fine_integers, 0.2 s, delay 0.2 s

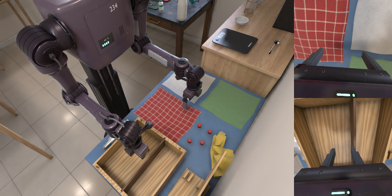R 381 -205 124, 1 0 -100, 100 0 1, 44. L 390 213 64, 0 0 -100, 0 100 0, 110. Base. Camera 647 -332 901, -45 39 -80, 75 65 -10
38067,-20485,12355,22140,22223,63,4355,38973,21282,6391,0,-31391,3,11000,0,0,0

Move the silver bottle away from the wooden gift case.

29967,-18809,12377,22132,22226,52,4955,38915,21274,6421,0,-31390,3,11000,0,-4,2
